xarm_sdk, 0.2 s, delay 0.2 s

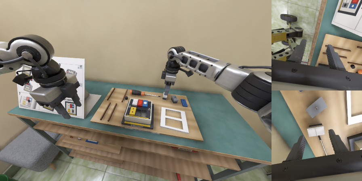R 582 -97 877, 0 0 -100, -99 15 0, 56. L 309 286 943, 0 0 -100, 100 -1 0, 49. Base. Camera 125 14 1207, 78 13 -61, 17 -99 0
right.set_servo_cartesian([582.4, -96.9, 877.4, 180.0, 0.0, -98.5])
right.set_gripper_position(431)
left.set_servo_cartesian([309.1, 286.2, 943.1, 179.9, -0.1, 89.3])
left.set_gripper_position(376)
base.move(0.0, 0.0, 0.0)

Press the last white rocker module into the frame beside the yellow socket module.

right.set_servo_cartesian([583.7, -97.0, 850.5, 180.0, 0.0, -101.5])
left.set_servo_cartesian([309.1, 286.2, 943.0, 179.9, -0.1, 89.3])
base.move(-0.2, 0.0, 0.0)
